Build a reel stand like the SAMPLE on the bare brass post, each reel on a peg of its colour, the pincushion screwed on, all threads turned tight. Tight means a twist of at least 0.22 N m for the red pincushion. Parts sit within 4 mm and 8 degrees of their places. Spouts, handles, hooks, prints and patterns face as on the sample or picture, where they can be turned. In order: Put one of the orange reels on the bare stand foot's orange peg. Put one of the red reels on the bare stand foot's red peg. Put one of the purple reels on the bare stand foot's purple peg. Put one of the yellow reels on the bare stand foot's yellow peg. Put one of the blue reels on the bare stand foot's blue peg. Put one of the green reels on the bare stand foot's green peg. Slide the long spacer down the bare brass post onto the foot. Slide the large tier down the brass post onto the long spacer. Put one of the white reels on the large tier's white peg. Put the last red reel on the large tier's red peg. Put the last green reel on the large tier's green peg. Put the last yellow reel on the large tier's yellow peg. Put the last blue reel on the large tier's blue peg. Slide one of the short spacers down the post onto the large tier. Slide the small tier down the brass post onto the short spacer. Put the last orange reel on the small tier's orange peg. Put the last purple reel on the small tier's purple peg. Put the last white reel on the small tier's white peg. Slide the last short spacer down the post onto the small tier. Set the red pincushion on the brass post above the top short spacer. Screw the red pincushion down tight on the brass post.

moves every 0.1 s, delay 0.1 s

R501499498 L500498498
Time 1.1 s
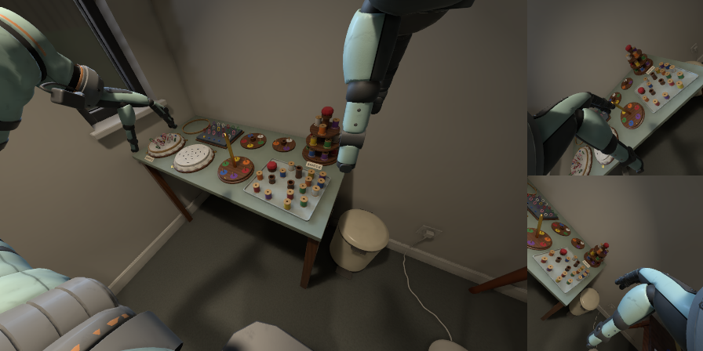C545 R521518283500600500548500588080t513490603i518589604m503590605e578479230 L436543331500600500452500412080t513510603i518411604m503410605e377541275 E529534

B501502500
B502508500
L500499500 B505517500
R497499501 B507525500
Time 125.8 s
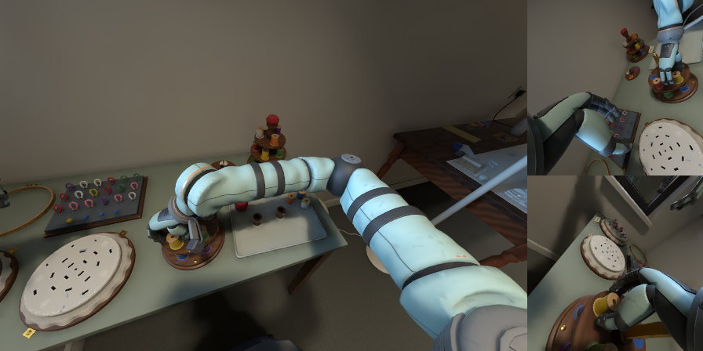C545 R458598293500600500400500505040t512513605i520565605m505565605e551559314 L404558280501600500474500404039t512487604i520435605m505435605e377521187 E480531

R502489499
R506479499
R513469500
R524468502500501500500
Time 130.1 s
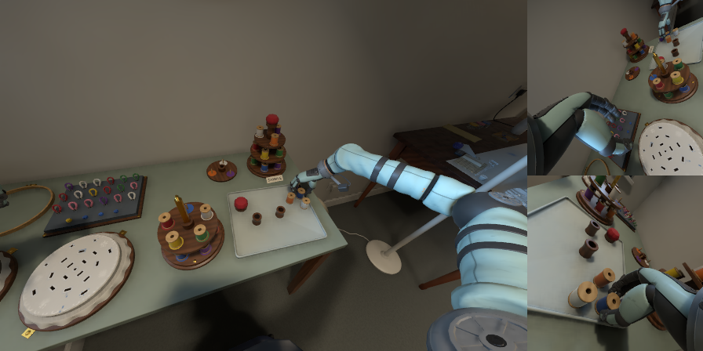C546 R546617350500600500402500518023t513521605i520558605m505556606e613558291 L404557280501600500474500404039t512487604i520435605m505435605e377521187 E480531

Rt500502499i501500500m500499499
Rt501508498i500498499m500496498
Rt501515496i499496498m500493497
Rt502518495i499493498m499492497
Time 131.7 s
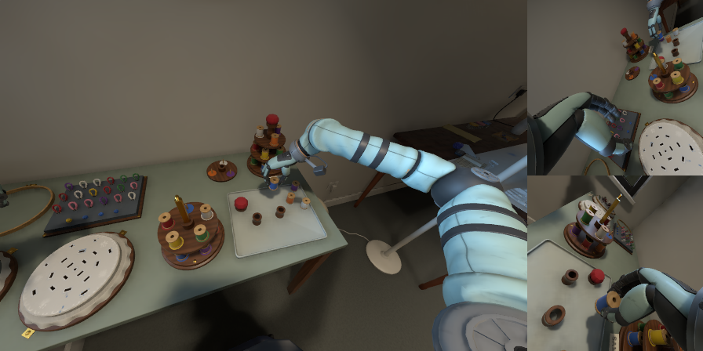C546 R513595339500600500400500507019t513524604i520557605m505555605e598552304 L404557280501600500474500404039t512487604i520435605m505435605e377521187 E480531

R450493483500495500500
R450494483500495501500
R450495482500495501500
R451495482500496501500
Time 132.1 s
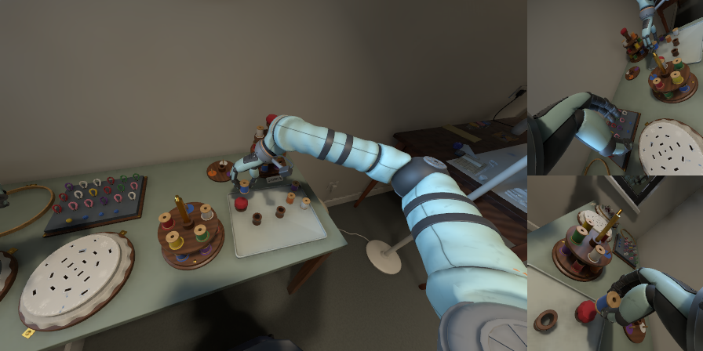C546 R493593332500600500400500500019t513524604i520557605m505555605e585554310 L404557280501600500474500404039t512487604i520435605m505435605e377521187 E480531

R451495481501497501500
R452495480501497501500
R454496480
R458497481500498500500
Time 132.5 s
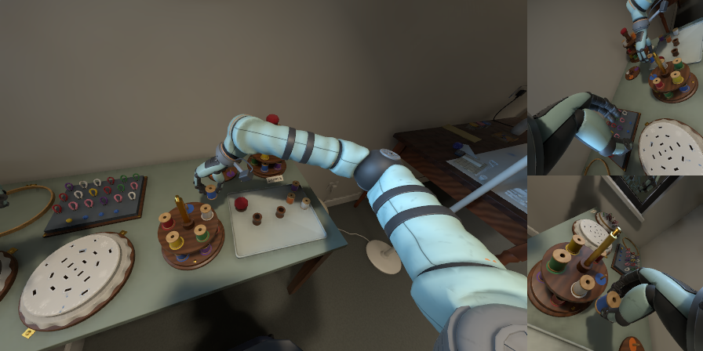C546 R471591324500600500400500494019t513524604i520557605m505555605e565554314 L404557280501600500474500404039t512487604i520435605m505435605e377521187 E480531

R471498486
R485498492
R495498496
hold
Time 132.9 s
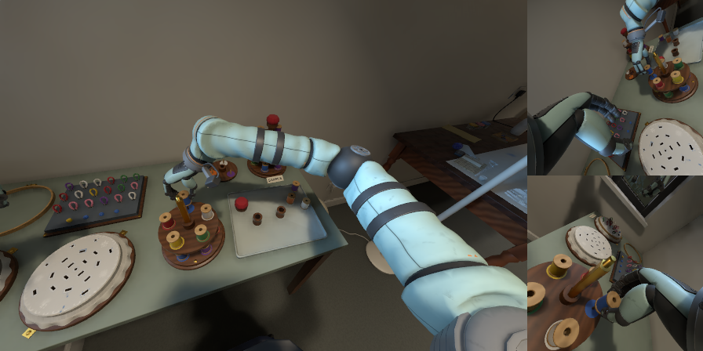C545 R457591318501600500400501493019t513524604i520557605m505555605e553554315 L404558280501600500474500404039t512487604i520435605m505435605e378521187 E480531

R502499500500500501500
hold
hold
R502500499
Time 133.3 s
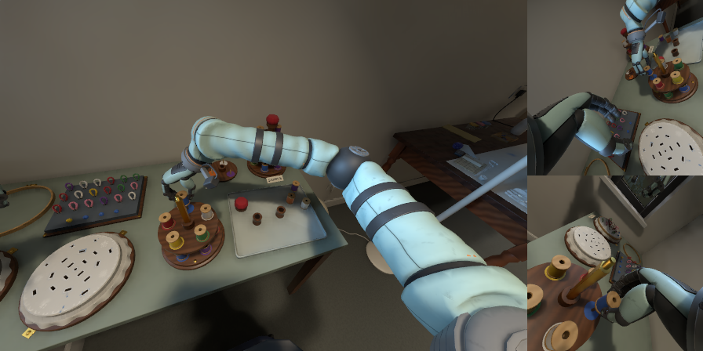C546 R457591318500600500400500493019t513524604i520557605m505555605e552554314 L404557280501600500474500404039t512487604i520435605m505435605e377521187 E480531

R504502499500499501500
R503504500t500515495i498491497m501493498
R502504500
R502504499
